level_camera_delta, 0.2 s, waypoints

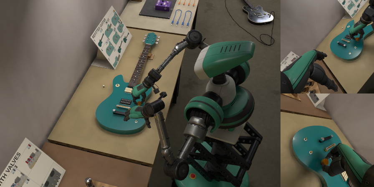R -46 1321 1140, 0 100 1, -97 0 -25, 10, tips 16 28 124, 15 62 126, 7 45 63, -10 43 56, -22 42 51. L -38 1142 862, 0 100 0, 83 0 -55, 96, tips 15 12 123, 21 -106 124, 4 -106 125, -13 -107 122, -28 -104 102. Base. Camera 1400, -2 74 68, 100 3 0

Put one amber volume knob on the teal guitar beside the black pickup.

R500501500500500500490t501508498i501492497m500500500r500499501l500500500 L500500500 B500500500
